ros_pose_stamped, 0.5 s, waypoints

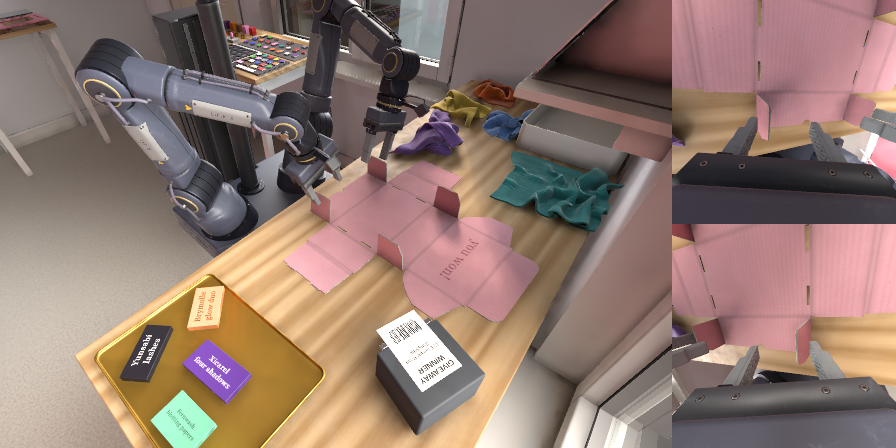R 350 -15 85, 0 36 -93, 0 -93 -36, 68. L 350 164 85, 0 -35 -94, 0 -94 35, 70. Base. Camera 854 -476 606, -52 51 -68, 72 70 -3
right_pose: {position: {x: 0.3505, y: -0.0145, z: 0.0851}, orientation: {x: -0.983, y: 0.001, z: 0.000, w: 0.181}}
right_gripper: {position: 0.0679}
left_pose: {position: {x: 0.3499, y: 0.1640, z: 0.0853}, orientation: {x: 0.984, y: -0.001, z: 0.000, w: 0.179}}
left_gripper: {position: 0.0701}
base: {forward: 0.0000, left: 0.0000, turn_left: 0.000}

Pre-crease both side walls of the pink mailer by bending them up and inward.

right_pose: {position: {x: 0.4012, y: -0.0872, z: 0.1072}, orientation: {x: -0.996, y: 0.001, z: -0.001, w: 0.084}}
right_gripper: {position: 0.0915}
left_pose: {position: {x: 0.4007, y: 0.2364, z: 0.1073}, orientation: {x: 0.996, y: 0.000, z: -0.002, w: 0.085}}
left_gripper: {position: 0.0924}
base: {forward: 0.0000, left: -0.0001, turn_left: 0.000}
